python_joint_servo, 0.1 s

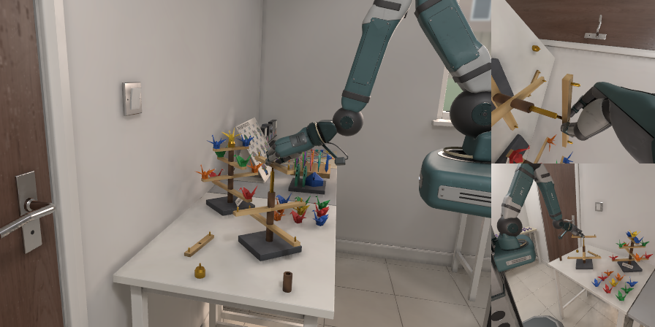R joints -10 23 144 -50 -64, 537 56 266, 67 -44 -60, 57 82 4, 7, tips 15 31 125, 16 61 126, 7 45 64. Torso joints 715. Base. Camera 108 1005 506, 47 -85 -23, -87 -49 3
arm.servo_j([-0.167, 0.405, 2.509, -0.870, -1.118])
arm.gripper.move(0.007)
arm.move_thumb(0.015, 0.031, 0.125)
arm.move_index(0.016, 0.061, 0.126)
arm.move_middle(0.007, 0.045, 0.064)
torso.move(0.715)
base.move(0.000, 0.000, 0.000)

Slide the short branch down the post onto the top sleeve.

arm.servo_j([-0.167, 0.451, 2.505, -0.923, -1.120])
arm.gripper.move(0.000)
arm.move_thumb(0.016, 0.038, 0.123)
arm.move_index(0.017, 0.054, 0.124)
